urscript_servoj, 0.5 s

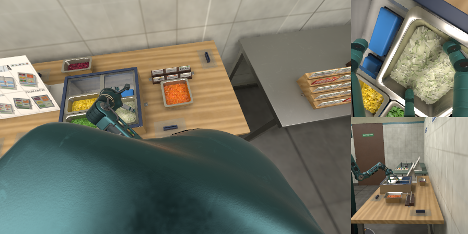R joints -79 15 104 -36 -72 -143, 257 448 122, 25 19 -95, -74 -60 -31, 135, tips 0 -84 153, 63 36 157, -62 36 155. Torso joints 710. Base. Camera 82 29 782, 35 20 -91, 49 -87 0
servoj([-1.3874, 0.2604, 1.8137, -0.6252, -1.2582, -2.5012])
rq_move(21)
set_thumb([0.000, -0.084, 0.153])
set_index([0.063, 0.036, 0.157])
set_middle([-0.062, 0.036, 0.155])
set_torso([0.710])
set_base([0.000, 0.000, 0.0000])

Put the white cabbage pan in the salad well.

servoj([-1.3908, 0.2614, 1.8090, -0.6306, -1.2613, -2.5026])
rq_move(56)
set_thumb([0.000, -0.066, 0.153])
set_index([0.058, 0.033, 0.152])
set_middle([-0.058, 0.033, 0.152])
set_base([0.000, 0.000, 0.0002])
